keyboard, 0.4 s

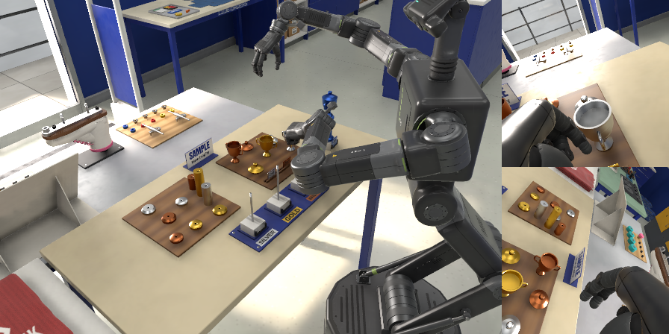R 31 631 1533, -1 100 0, -81 0 -58, 69, tips 15 5 124, 23 89 126, 7 88 126, -10 40 66, -21 39 60. L 137 852 1355, 10 93 36, 79 14 -60, 12, tips 15 -28 125, 15 -65 126, 6 -44 74, -10 -40 66, -21 -39 60. Base. Camera 926, -3 58 82, 100 6 0

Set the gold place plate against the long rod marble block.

L> f1
